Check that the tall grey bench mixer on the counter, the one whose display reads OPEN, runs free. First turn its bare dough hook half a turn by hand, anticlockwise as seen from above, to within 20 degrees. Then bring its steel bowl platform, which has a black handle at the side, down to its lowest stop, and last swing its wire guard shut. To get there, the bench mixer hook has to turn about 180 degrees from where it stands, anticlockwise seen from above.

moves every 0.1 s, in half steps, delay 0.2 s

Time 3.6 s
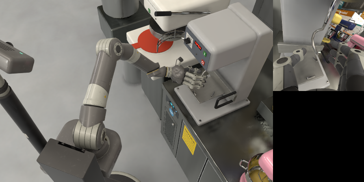C553 R579810509598518496502469405079t500448676i530550678m500550678r470550678e459720478

hold
hold
R500500492
R502498476
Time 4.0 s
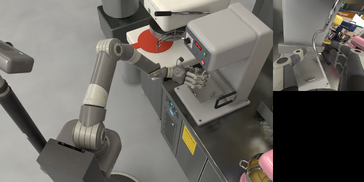C553 R580810510598517498503469405079t500448676i530550678m500550678r470550678e459721478

R502496465
R502496462
R502496462
R502496462e506484492
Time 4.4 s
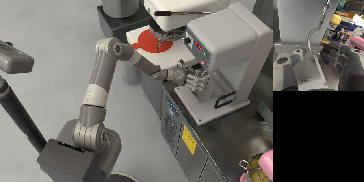C553 R580810504598518498504469405079t500448676i530550678m500550678r470550678e459720477

R506498463
R513500465500500500500
R522500471
R529500478
